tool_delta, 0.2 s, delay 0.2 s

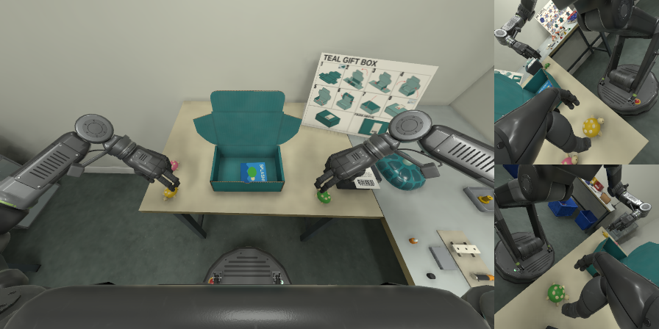R 272 455 243, -1 100 -1, -96 -1 -27, 77, tips 15 3 124, 23 92 126, 6 96 125, -10 40 67, -21 39 60. L -279 480 260, 0 100 0, -96 0 29, 68, tips 15 -5 124, 24 -88 126, 6 -88 126, -10 -40 66, -21 -39 60. Base. Head 0 52. Camera 557, 0 82 57, 100 0 0

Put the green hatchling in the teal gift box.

R501500524500500489488t500508500i500496499m500492500r500500499l500500499 L500500500500500500499t500500500i500500500m500500500r500500500l500500499 B500500500
